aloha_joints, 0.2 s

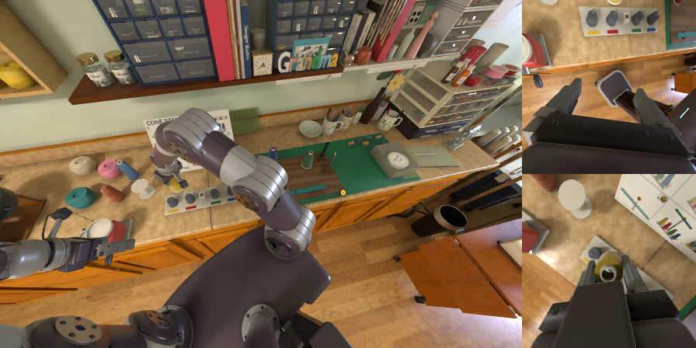R joints -22 34 22 83 -1 16 1, 557 12 191, 38 15 -91, 37 -93 1, 47. L joints 25 9 10 125 37 46 84, 360 224 278, 13 -41 -90, -69 -69 22, 94. Torso joints 878. Base. Head -38 56. Camera -1 -43 827, 44 -35 -83, -62 -79 0
[0.439, 0.163, 0.183, 2.174, 0.642, 0.798, 1.459, 1.00, -0.386, 0.593, 0.386, 1.451, -0.022, 0.288, 0.022, 0.50, 0.878, 0.000, 0.000, 0.000, -0.667, 0.978]

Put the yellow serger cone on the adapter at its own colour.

[0.439, 0.163, 0.183, 2.175, 0.643, 0.799, 1.458, 1.00, -0.455, 0.668, 0.356, 1.362, -0.019, 0.314, 0.018, 0.40, 0.878, 0.000, 0.000, 0.000, -0.667, 0.978]
